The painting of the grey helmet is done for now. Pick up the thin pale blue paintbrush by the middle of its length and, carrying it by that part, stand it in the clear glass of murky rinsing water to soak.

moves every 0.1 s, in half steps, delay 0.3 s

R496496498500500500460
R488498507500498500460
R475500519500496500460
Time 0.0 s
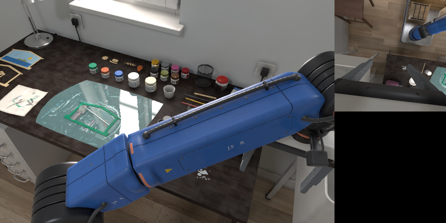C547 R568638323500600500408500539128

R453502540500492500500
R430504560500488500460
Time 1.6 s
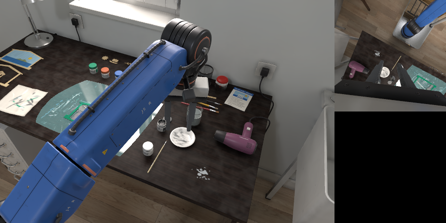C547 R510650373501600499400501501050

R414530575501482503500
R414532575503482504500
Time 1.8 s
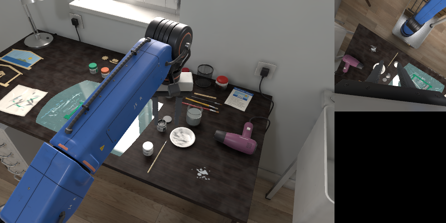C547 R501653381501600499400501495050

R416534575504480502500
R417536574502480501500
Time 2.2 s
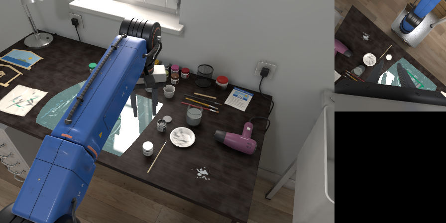C547 R483660396501600499402501482050

R419542573501478503500
R419546573502478501500
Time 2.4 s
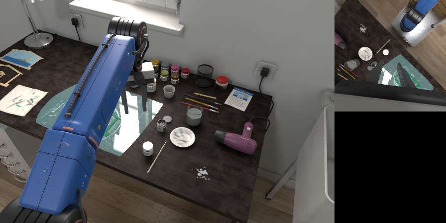C547 R475664403501600499403501475050

R420550571504478502500
R421552569503478504500
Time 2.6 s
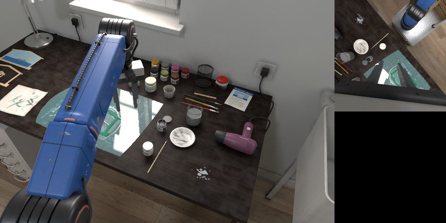C547 R468667409501600499405501469050

R424554568501478503500
R426560569501476503500
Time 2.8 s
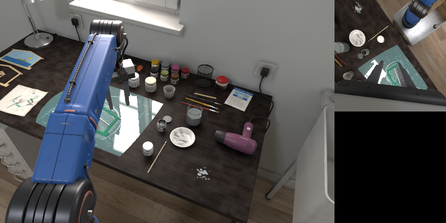C547 R458674418501600500408501460050

R427564565502474501500
R431568562502474501500
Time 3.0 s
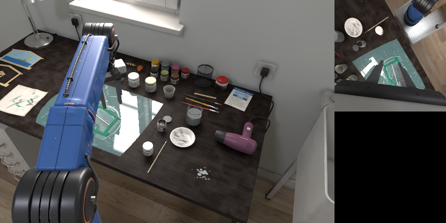C547 R452678423501600500411500455050

R435574558502474501500
R440582556501472503500
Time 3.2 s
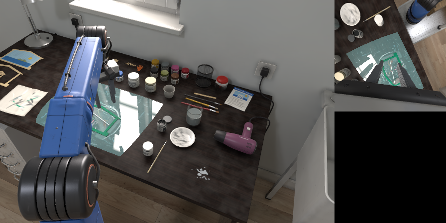C547 R443687431501600499417500445050

R449586547501472503500
R461586535502474501500
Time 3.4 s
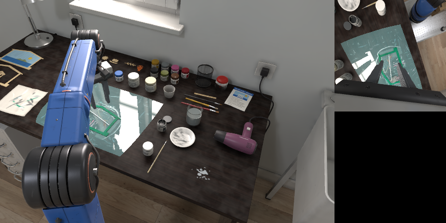C547 R436695437501600500422501438050

R476570522502480501500
R489550510502488501500
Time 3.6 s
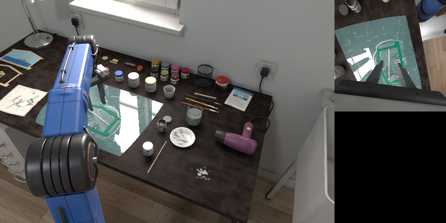C547 R430704442501600499429500430050

R496524503502494501500
hold
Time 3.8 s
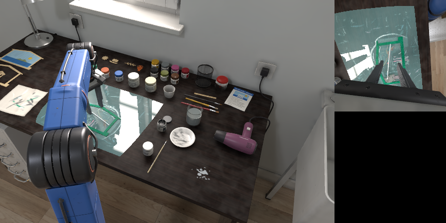C547 R427712444501600499434500425050

R500498500
hold
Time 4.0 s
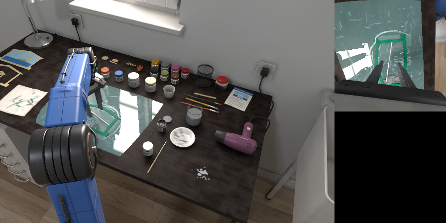C547 R427715445501600500436500423050

hold
hold
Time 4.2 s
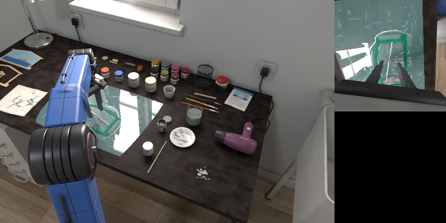C547 R427716445501600500436500423050

hold
R499494497
R499492497
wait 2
R501498498500500500485
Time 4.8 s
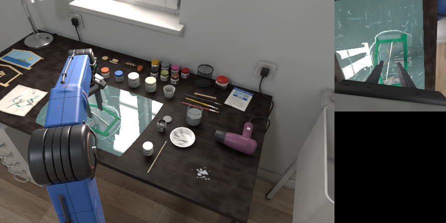C547 R427715445500600500436500423050

R500500500
R499502502
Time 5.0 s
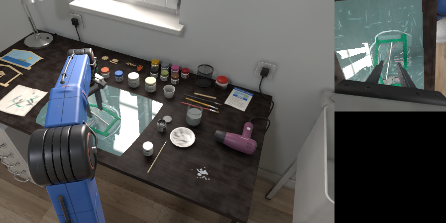C547 R427715445500600500436500423050

R496506505
R496508505500500500496
R498508504500500500491
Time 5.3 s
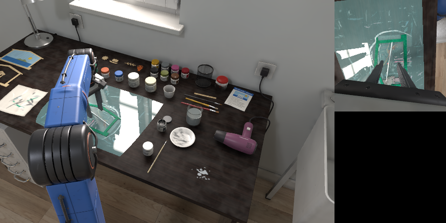C547 R427716445500600500436500423043

R498506504
R498506504500500500496
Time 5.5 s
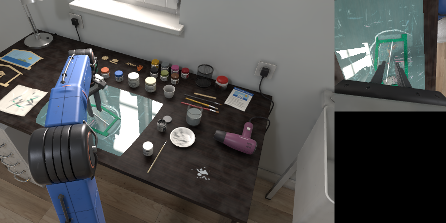C547 R426717446500600500436500423030

R496506503
R497506501501500503497
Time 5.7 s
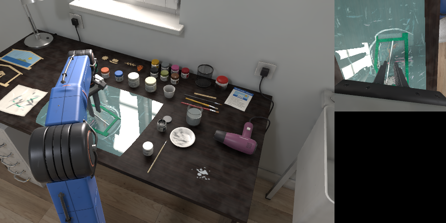C547 R426718446500600500436500423026

R497508501
R499508502500502500500
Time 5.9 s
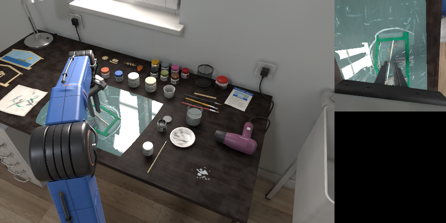C547 R426719446500600500436500423022

R499508502
R500508500
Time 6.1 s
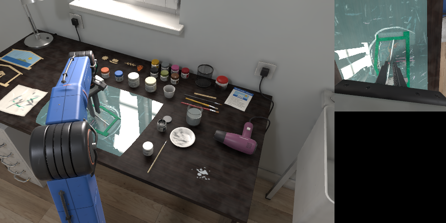C547 R426720447499600500436500423019

R498508499
R498508499
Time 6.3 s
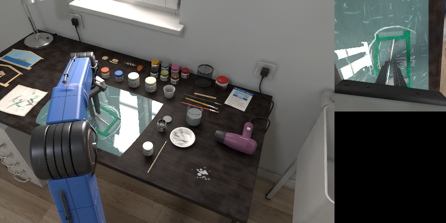C547 R426721447500600500436500423019

R498508499
R501508498
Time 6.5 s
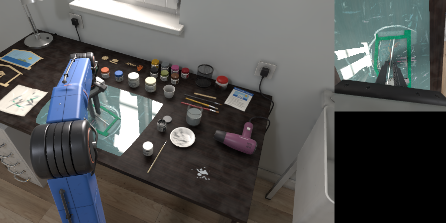C547 R426722447500600500436500423019

R501496498500500500497
hold
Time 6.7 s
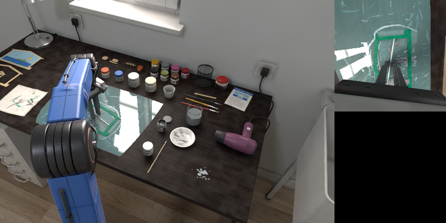C547 R426723447500600500436500423019

hold
R498498499500500500509
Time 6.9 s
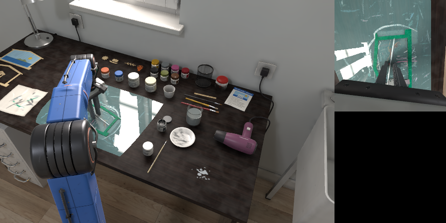C547 R426723447500600500436500423019

hold
hold
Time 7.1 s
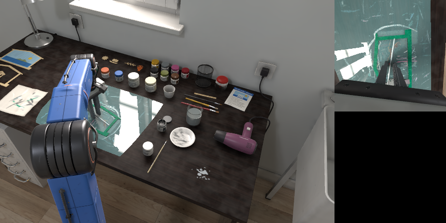C547 R426723447500600500436500423019

R501496498500500500492
R501496498500500500492
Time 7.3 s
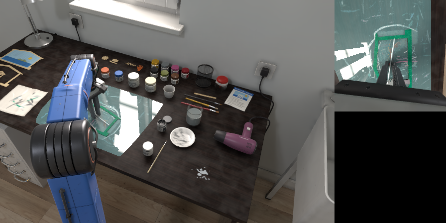C547 R426723447500600500436500423016

R501496498500500500482
hold
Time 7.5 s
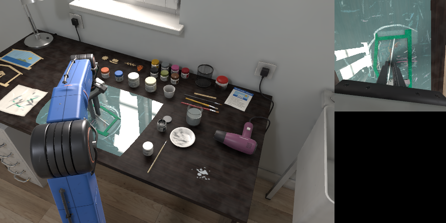C547 R426723447500600500436500423016

hold
hold
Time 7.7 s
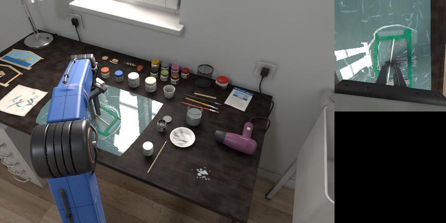C547 R426723447500600500436500423017

hold
hold
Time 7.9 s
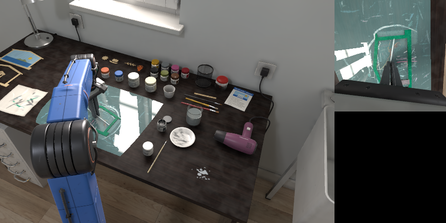C547 R426723447500600500436500423004

R501478498
R504456497
R513428495498498495500
R527408495494496489500
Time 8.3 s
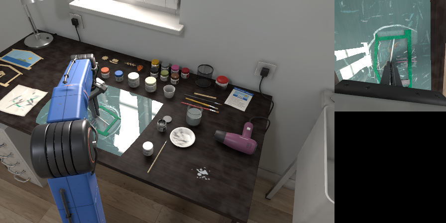C547 R426722447500600500436500423004

R545400494490494484500
R561404493487494481500
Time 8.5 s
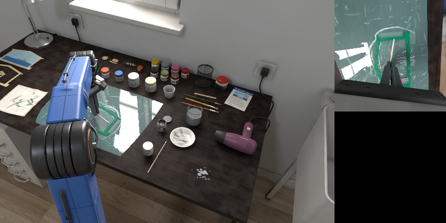C547 R427718447500600500436500423004

R575412491486494478500
R585420489485494475500
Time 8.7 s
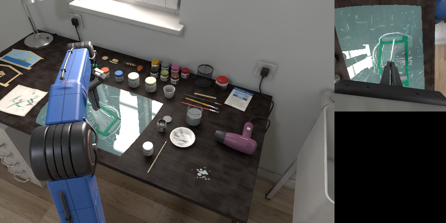C547 R430708447505600498437501422004

R594428489485494475500
R598436489483494474500
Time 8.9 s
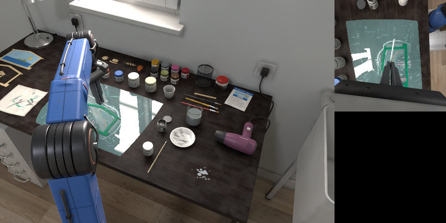C547 R439696446513599492440502420004

R605444488484494473500
R607450489484492473500
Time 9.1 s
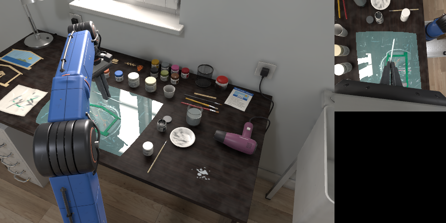C547 R445691446519598489441503419004

R610454488484492473500
R612460488484492473500
